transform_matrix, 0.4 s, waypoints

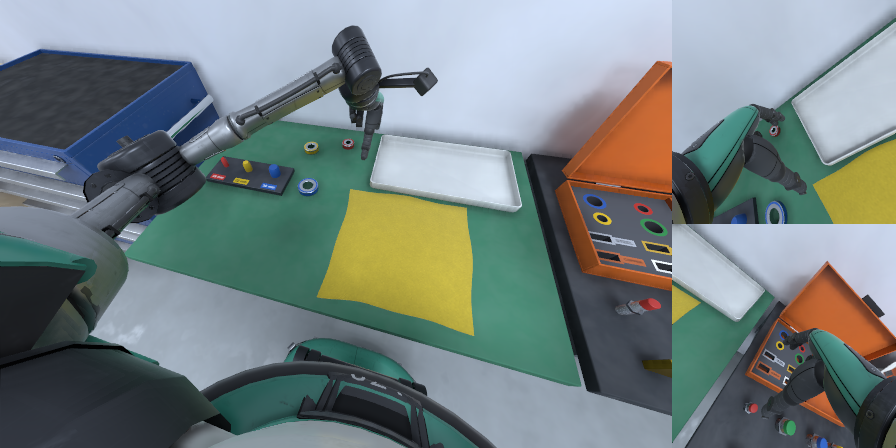R 421 -426 184, 0 0 -100, 100 0 0, 96, tips 15 -12 123, 24 105 124, 6 106 125, -10 40 66, -21 39 60. L 598 83 133, 0 0 -100, -100 0 0, 96, tips 15 12 123, 24 -105 124, 6 -106 125, -10 -40 67, -21 -38 63. Base. Head 16 49. Camera 134 21 467, 52 18 -83, 27 -96 -4
right matrix: 0.000 1.000 0.000 0.421 1.000 0.000 0.000 -0.426 0.000 0.000 -1.000 0.184; gripper: 0.096; thumb: 0.015 -0.012 0.123; index: 0.024 0.105 0.124; middle: 0.006 0.106 0.125; ring: -0.010 0.040 0.066; little: -0.021 0.039 0.060
left matrix: 0.000 -1.000 -0.001 0.598 -1.000 0.000 0.000 0.083 0.000 0.001 -1.000 0.133; gripper: 0.096; thumb: 0.015 0.012 0.123; index: 0.024 -0.105 0.124; middle: 0.006 -0.106 0.125; ring: -0.010 -0.040 0.067; little: -0.021 -0.038 0.063
base: 0.000 0.000 0.000
head: 0.278 0.848

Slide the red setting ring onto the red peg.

right index: 0.024 0.106 0.124; middle: 0.005 0.106 0.125; ring: -0.010 0.041 0.066
left matrix: -0.044 -0.999 -0.001 0.642 -0.999 0.044 -0.003 0.111 0.003 0.001 -1.000 0.117; gripper: 0.066; thumb: 0.015 -0.008 0.124; index: 0.024 -0.083 0.125; middle: 0.006 -0.087 0.125; ring: -0.010 -0.041 0.066; little: -0.021 -0.039 0.060
head: 0.276 0.848
